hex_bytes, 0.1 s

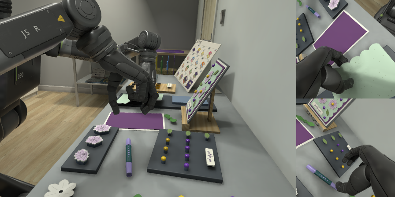R -36 182 462, -1 100 0, 97 1 23, 50, tips 15 14 124, 24 79 125, 6 79 125, -10 40 66, -22 39 60. L -13 274 835, 6 94 33, 16 -33 93, 27, tips 16 -26 124, 24 -68 125, 6 -68 125, -10 -40 66, -21 -39 60. Base. Camera 325, 1 32 95, 100 -3 0

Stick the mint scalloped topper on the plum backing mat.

8008008008008008007AA80080080080080080080080080080080080080080080080781A7E581B80E803C1F7F47F1800800800800800800800800800800800800800800800800
